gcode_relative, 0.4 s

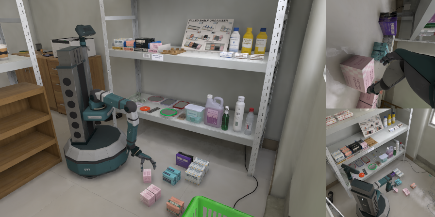R 488 -242 98, 21 -69 -69, 96 29 0, 85, tips 15 -3 124, 21 97 126, 4 97 125. Base. Camera 683 -1653 1253, -4 92 -40, 100 4 -1

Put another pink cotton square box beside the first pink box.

G91 G1 X-3.5 Y-3.2 Z-7.8 A6.8 B1.9 C-4.4 S85.1
